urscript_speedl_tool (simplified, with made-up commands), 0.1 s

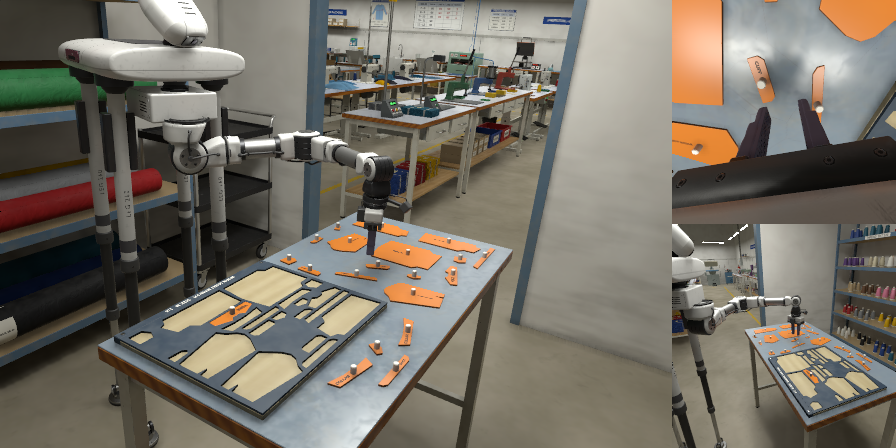R 126 551 1293, -1 100 0, -11 0 -99, 34. Base. Camera 622, 2 35 94, 100 -6 0

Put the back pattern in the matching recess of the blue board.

speedl(in_tool([0.207, -0.206, 0.011, 0.04, -0.02, -0.65]), a=5)
rq_move(177)
set_base([0.000, 0.000, 0.00])
